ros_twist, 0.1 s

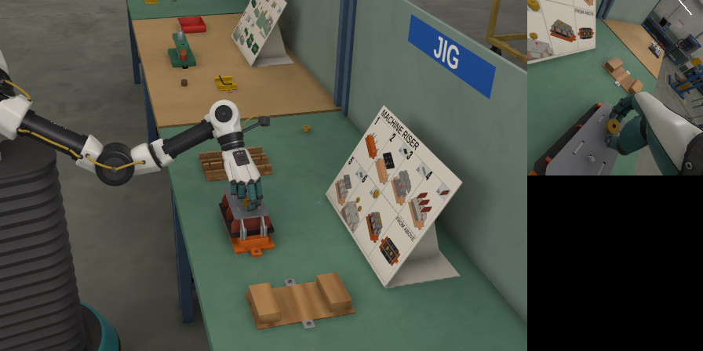R 564 -509 99, 0 1 -100, 2 -100 -1, 29, tips 14 25 124, 24 68 125, 5 69 125, -10 43 56, -22 42 51. Base. Camera -2 -1754 960, 38 78 -50, 90 -43 1

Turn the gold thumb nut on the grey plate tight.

twist: {linear: {x: 0.002, y: -0.004, z: -0.001}, angular: {x: 0.03, y: -0.02, z: 2.02}}
gripper: {position: 0.030}
thumb: {thumb_x: 0.000, thumb_y: 0.000, thumb_z: 0.000}
index: {index_x: 0.000, index_y: 0.000, index_z: 0.000}
middle: {middle_x: 0.000, middle_y: 0.000, middle_z: 0.000}
ring: {ring_x: 0.000, ring_y: -0.011, ring_z: 0.012}
little: {little_x: 0.000, little_y: -0.001, little_z: 0.011}
cmd_vel: {linear: {x: 0.000, y: 0.000}, angular: {z: 0.00}}
